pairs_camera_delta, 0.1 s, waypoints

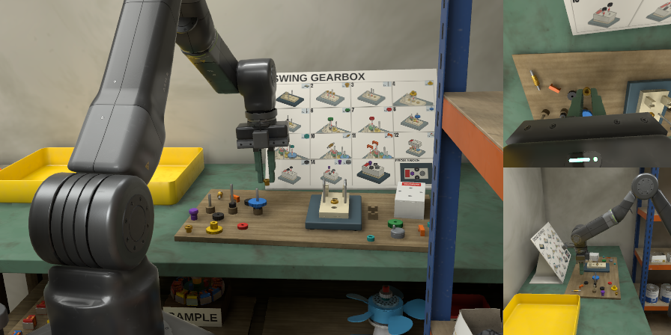R 33 21 1272, 8 95 29, 99 -4 -15, 14. Base. Camera 467, -4 -95 -30

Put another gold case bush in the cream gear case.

position x=+79 y=-8 z=-55 rotation rx=-0.4 ry=+1.4 rz=-1.9 grip=-14 | base forward=+0 left=+0 turn_left=+0.0
